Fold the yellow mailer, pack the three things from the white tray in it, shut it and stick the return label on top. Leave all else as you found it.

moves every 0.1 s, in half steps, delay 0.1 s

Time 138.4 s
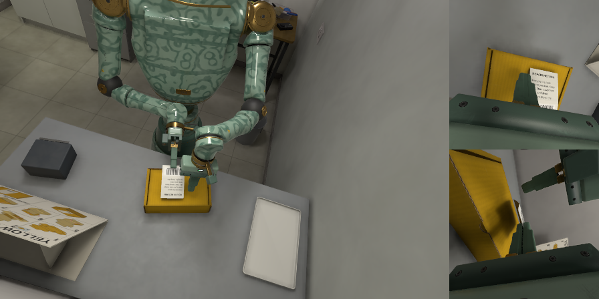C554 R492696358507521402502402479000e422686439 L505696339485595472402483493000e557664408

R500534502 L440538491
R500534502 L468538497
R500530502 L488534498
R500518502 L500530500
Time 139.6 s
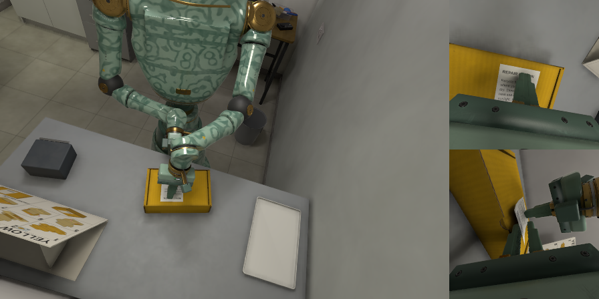C554 R492704359507522403502402478014e422687441 L491707337485595471402482494000e546662407

R491498532500500500511 L502506500
R458494519 L502494500
R422490508498500500514 L500484506
R402476502 L499482530
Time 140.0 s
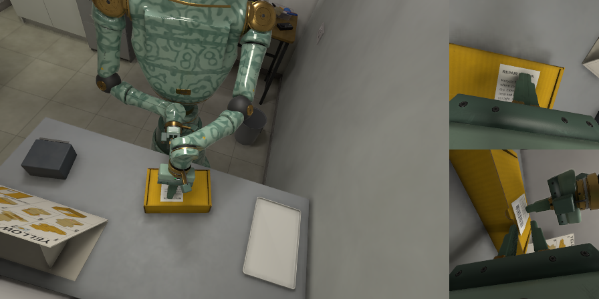C554 R488704366507522403502402478025e417687445 L491707337485595472402482494000e546662407

R398464500500500500512e402468508 L495494554
R402456500e404460506 L497512542
R404450498500500500511e408454506 L500524516
R410450496e416452508 L500520502
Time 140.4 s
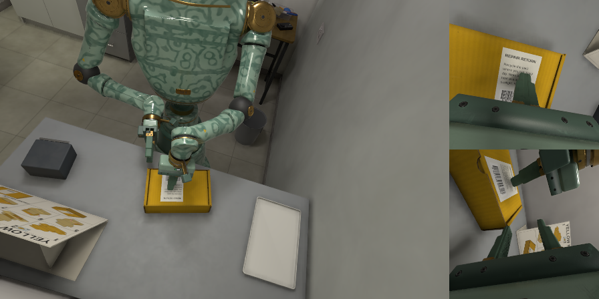C554 R470698366508522403502402478049e397681447 L491705344485595471402482494000e548667411

R420454496e428452508
R452472497e456468505 L500496500
R484490498 L500484508
L497482540
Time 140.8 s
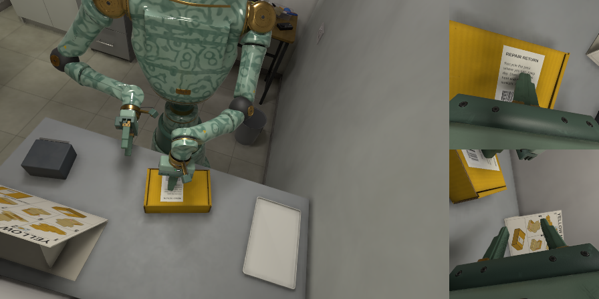C554 R452688365508522403502402478060e382671448 L491707344485595472402483493000e548667412

L498492568
R500498502 L497510554
L499524522
L498522502
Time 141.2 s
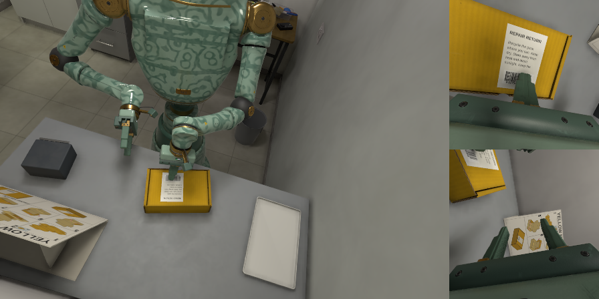C554 R452688365508522403502402478060e382671448 L490706354485595471402482493000e550672417

L500506500
L502478500
L508450500502500498514e502490486
L534436505502500496500e518490486
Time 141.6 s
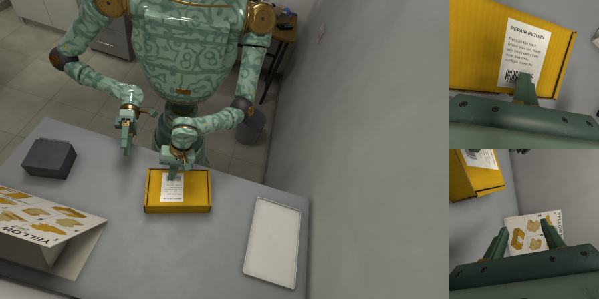C554 R452688365507522403502402478060e382671448 L490708355485595472402482493000e550672417

L566442508502500492523
L588456512502500490500
L598466514502500488516
L600472514502500486500
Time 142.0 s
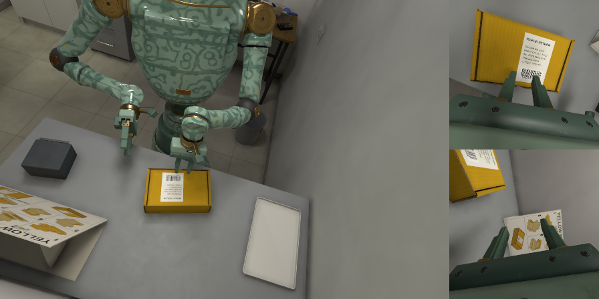C554 R452688365507522403502402478060e382671448 L502695356489596472401487493030e557671416

L600472512502500486514
L598470512504500486500e588466492
L588474512504500488500e602446484
L556484509e570458488
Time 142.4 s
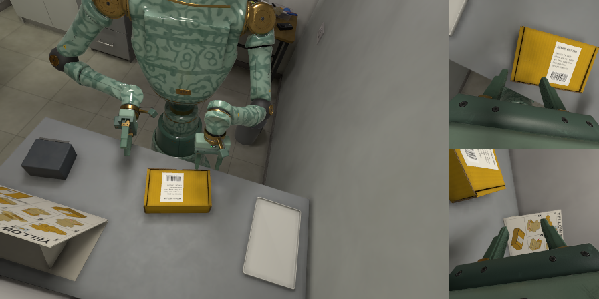C554 R452688365507522403502402478060e382671448 L522689359498596473400496494060e572668417

L522494503
hold
hold
hold
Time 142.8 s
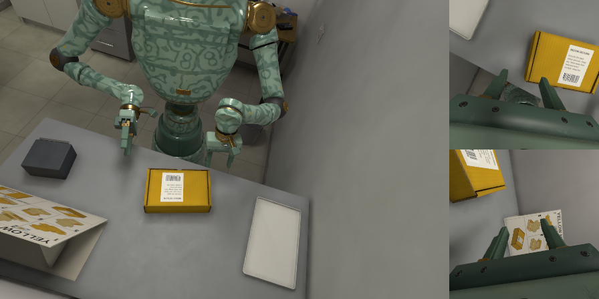C554 R452688365507522403502402478060e382671448 L530687360501597474400499494060e581663415

hold
hold
hold
hold
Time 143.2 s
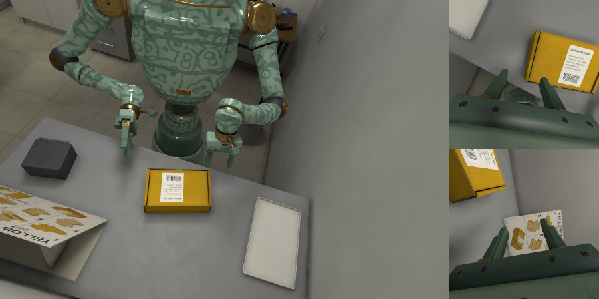C554 R452688365507522403502402478060e382671448 L530687360501597474400499494060e581663415

hold
hold
hold
hold
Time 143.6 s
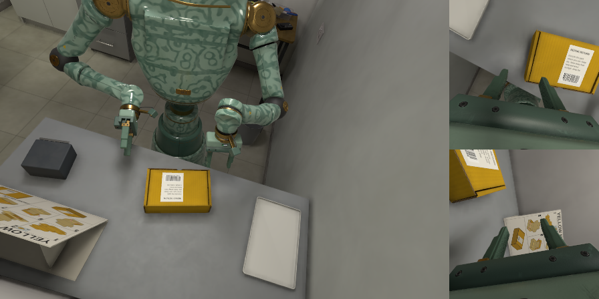C554 R452688365507522403502402478060e382671448 L530687360501597474400499494060e581663415

hold
hold
hold
hold
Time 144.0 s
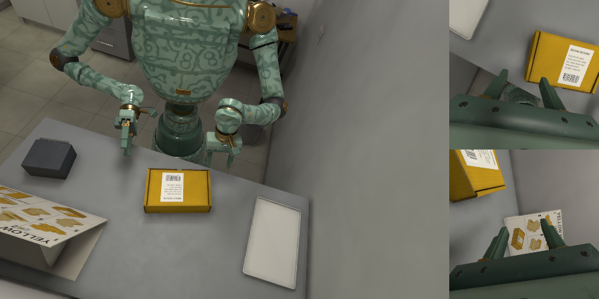C554 R452688365507522403502402478060e382671448 L530687360501597474400499494060e581663415

done
